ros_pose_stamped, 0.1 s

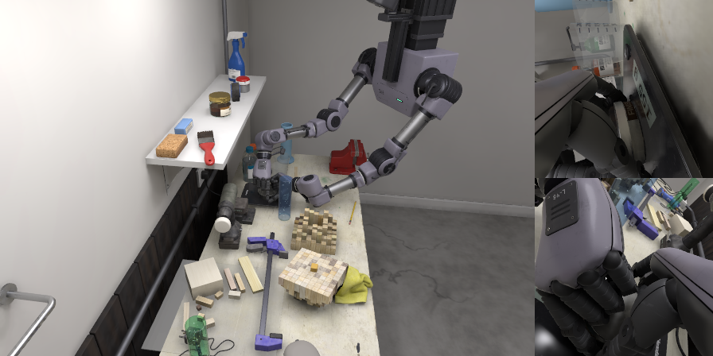R 641 -39 44, 0 0 -100, 45 89 0, 68, tips 15 -10 123, 25 101 126, 5 43 74, -11 40 66, -27 37 60. L 628 -32 34, 79 -30 -53, 30 95 -10, 66, tips 15 9 124, 25 -101 126, 5 -44 74, -11 -40 66, -27 -38 59. Base. Camera 1158 1226 941, -33 -79 -52, -93 38 1
right_pose: {position: {x: 0.6411, y: -0.0391, z: 0.0440}, orientation: {x: -0.232, y: -0.973, z: 0.001, w: 0.000}}
right_gripper: {position: 0.0675}
right_thumb: {thumb_x: 0.0151, thumb_y: -0.0103, thumb_z: 0.1234}
right_index: {index_x: 0.0255, index_y: 0.1012, index_z: 0.1259}
right_middle: {middle_x: 0.0050, middle_y: 0.0434, middle_z: 0.0739}
right_ring: {ring_x: -0.0113, ring_y: 0.0403, ring_z: 0.0661}
right_little: {little_x: -0.0270, little_y: 0.0374, little_z: 0.0595}
left_pose: {position: {x: 0.6282, y: -0.0317, z: 0.0335}, orientation: {x: 0.110, y: 0.867, z: -0.115, w: 0.472}}
left_gripper: {position: 0.0660}
left_thumb: {thumb_x: 0.0148, thumb_y: 0.0088, thumb_z: 0.1240}
left_index: {index_x: 0.0254, index_y: -0.1007, index_z: 0.1258}
left_middle: {middle_x: 0.0050, middle_y: -0.0437, middle_z: 0.0739}
left_ring: {ring_x: -0.0113, ring_y: -0.0403, ring_z: 0.0661}
left_little: {little_x: -0.0271, little_y: -0.0376, little_z: 0.0591}
base: {forward: 0.0000, left: 0.0000, turn_left: 0.000}

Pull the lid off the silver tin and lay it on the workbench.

right_gripper: {position: 0.0575}
right_thumb: {thumb_x: 0.0151, thumb_y: -0.0016, thumb_z: 0.1243}
right_index: {index_x: 0.0254, index_y: 0.0976, index_z: 0.1260}
right_middle: {middle_x: 0.0050, middle_y: 0.0439, middle_z: 0.0737}
right_ring: {ring_x: -0.0115, ring_y: 0.0403, ring_z: 0.0654}
right_little: {little_x: -0.0272, little_y: 0.0374, little_z: 0.0593}
left_pose: {position: {x: 0.6281, y: -0.0317, z: 0.0334}, orientation: {x: 0.110, y: 0.867, z: -0.115, w: 0.472}}
left_gripper: {position: 0.0576}
left_thumb: {thumb_x: 0.0148, thumb_y: 0.0025, thumb_z: 0.1240}
left_index: {index_x: 0.0245, index_y: -0.0959, index_z: 0.1258}
left_middle: {middle_x: 0.0050, middle_y: -0.0438, middle_z: 0.0740}
left_ring: {ring_x: -0.0113, ring_y: -0.0403, ring_z: 0.0662}
left_little: {little_x: -0.0274, little_y: -0.0379, little_z: 0.0584}
base: {forward: 0.0000, left: 0.0001, turn_left: 0.000}
